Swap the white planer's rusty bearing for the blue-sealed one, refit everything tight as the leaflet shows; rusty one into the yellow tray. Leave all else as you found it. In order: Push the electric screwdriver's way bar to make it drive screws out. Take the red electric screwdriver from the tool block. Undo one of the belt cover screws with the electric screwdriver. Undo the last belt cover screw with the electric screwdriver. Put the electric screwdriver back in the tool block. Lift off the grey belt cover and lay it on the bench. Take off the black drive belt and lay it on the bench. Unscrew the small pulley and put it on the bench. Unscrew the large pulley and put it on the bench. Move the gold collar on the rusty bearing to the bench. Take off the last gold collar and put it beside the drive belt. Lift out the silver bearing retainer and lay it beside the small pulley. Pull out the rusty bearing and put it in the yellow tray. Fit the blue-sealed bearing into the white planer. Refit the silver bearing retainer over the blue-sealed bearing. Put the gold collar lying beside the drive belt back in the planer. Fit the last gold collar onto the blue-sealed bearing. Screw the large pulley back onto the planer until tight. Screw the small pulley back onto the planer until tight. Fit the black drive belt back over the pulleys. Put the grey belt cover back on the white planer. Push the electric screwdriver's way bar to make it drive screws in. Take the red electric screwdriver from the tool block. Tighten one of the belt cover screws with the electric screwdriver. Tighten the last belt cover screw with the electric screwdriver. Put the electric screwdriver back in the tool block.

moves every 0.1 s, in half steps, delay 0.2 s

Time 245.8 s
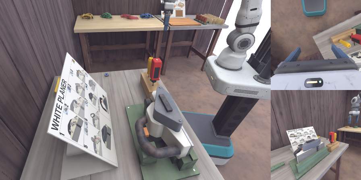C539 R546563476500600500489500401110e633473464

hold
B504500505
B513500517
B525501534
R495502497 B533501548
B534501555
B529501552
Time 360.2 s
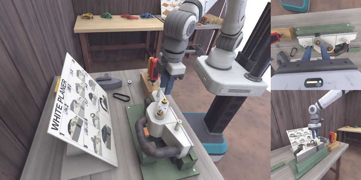C539 R535588354500600500526500404033e594493416

hold
hold
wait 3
R500520500502502499500
R498540501
R498554501
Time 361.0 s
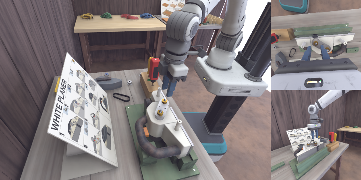C539 R535589353500600500526500403033e594493416

R498552501
R501540502
R500526500
R500512500
hold
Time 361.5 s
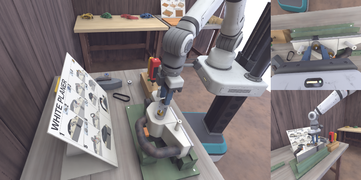C539 R535600353500600500525500403033e591497413

hold
R502500499500500500467
hold
hold
hold
hold
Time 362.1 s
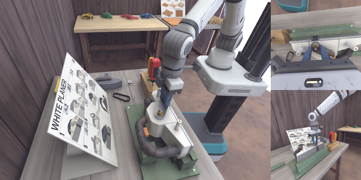C539 R535600353500600500525500403022e591497413

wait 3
R500478500
R500456500
R505438493498504501500
R513438481498508501500
R530448455500512500500
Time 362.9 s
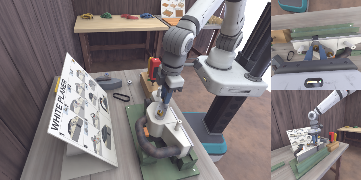C539 R535595353500600500525500403021e593495414

R547464429502516499500
R557484410502518499500
R560496405500516500500
R559510406500516500500
R560522408500516500500
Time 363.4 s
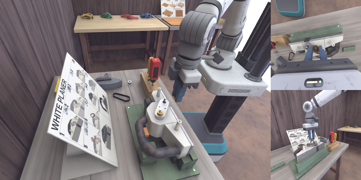C539 R545586338500600501513501401021e598497407

R556540412500516500500
R554554416497516500500
R549566423497516500500
R545572426497516500500
R543576431500516500500
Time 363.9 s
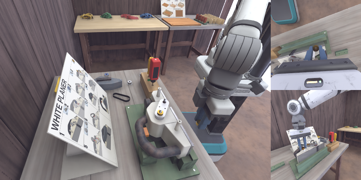C539 R559594316500600500499500400021e601508393

R543578431500516500500
R540584436500516500500
R535590443498516501500
R528596457497516500500
R521596469497516500500
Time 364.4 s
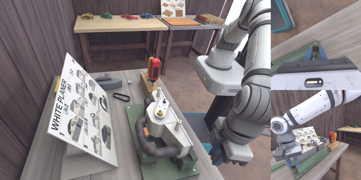C539 R570614299500600501485501401021e604526379

R511586482500514500500
R503568492500510500500
R502544499
R500524500
R500512500
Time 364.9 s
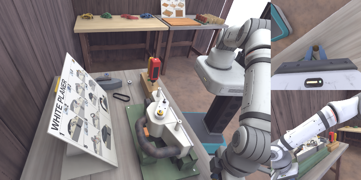C539 R574635294500600500474500403021e604539373

R500508500
hold
hold
R498502501
R498504501
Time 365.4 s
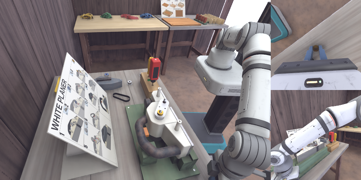C539 R574638294500600500474500403021e604540373

hold
hold
R500504500500500500512
R500502500
hold
R500496500
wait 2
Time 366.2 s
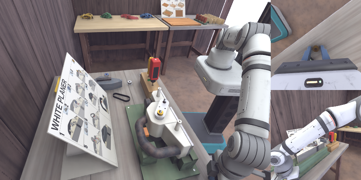C539 R574638294500600500474500403033e603540373

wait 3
R500478500500498500500
R498454501500496500500
R497422503500490500500
R494408511500484500500
R479402524500482500500
